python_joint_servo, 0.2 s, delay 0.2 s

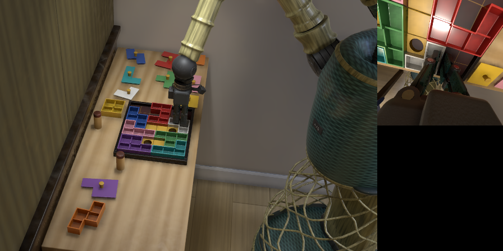R joints 147 24 6 125 -50 -32 60, 595 -293 43, 0 -1 -100, -39 -92 1, 15. Torso joints 541. Camera 1086 1117 1291, -27 -71 -65, -95 29 7
arm.servo_j([2.571, 0.415, 0.103, 2.178, -0.864, -0.557, 1.040])
arm.gripper.move(0.015)
torso.move(0.541)

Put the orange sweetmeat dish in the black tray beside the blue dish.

arm.servo_j([2.617, 0.418, 0.129, 2.163, -0.809, -0.622, 1.039])
